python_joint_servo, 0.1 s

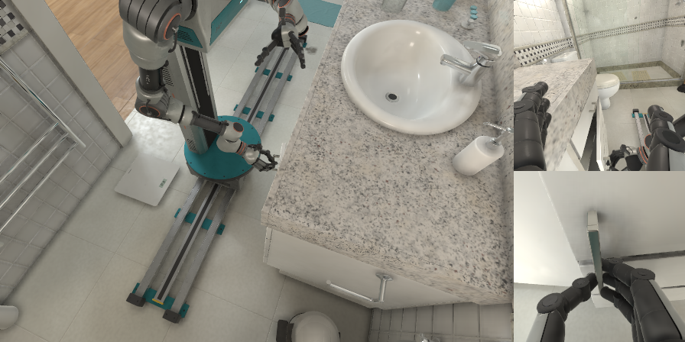R joints -27 0 -22 84 75 12 11, 335 -106 267, 85 18 -50, 20 -98 0, 2, tips 0 -10 144, 23 2 144, 0 10 147, -23 7 146. L joints -9 42 -35 134 -98 31 -158, 291 6 731, 24 -96 -15, -95 -20 -24, 126, tips 0 76 145, 23 -74 147, 0 -74 147, -23 -74 147. Torso joints 629. Base. Camera 531 -712 1323, -20 45 -87, 91 41 0
right.servo_j([-0.472, -0.001, -0.377, 1.461, 1.310, 0.205, 0.185])
right.gripper.move(0.002)
right.move_thumb(0.000, -0.010, 0.144)
right.move_index(0.023, 0.002, 0.144)
right.move_middle(0.000, 0.010, 0.147)
right.move_ring(-0.023, 0.007, 0.146)
left.servo_j([-0.149, 0.729, -0.610, 2.347, -1.718, 0.532, -2.760])
left.gripper.move(0.126)
left.move_thumb(0.000, 0.076, 0.145)
left.move_index(0.023, -0.074, 0.147)
left.move_middle(0.000, -0.074, 0.147)
left.move_ring(-0.023, -0.074, 0.147)
torso.move(0.629)
base.move(0.000, 0.000, 0.000)

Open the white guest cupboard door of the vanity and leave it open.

right.servo_j([-0.527, 0.178, -0.514, 1.520, 1.258, 0.252, 0.338])
right.gripper.move(0.000)
right.move_thumb(0.000, 0.015, 0.130)
right.move_index(0.023, -0.005, 0.141)
right.move_middle(0.000, -0.006, 0.140)
right.move_ring(-0.023, -0.005, 0.140)
left.servo_j([-0.148, 0.728, -0.610, 2.347, -1.722, 0.533, -2.757])
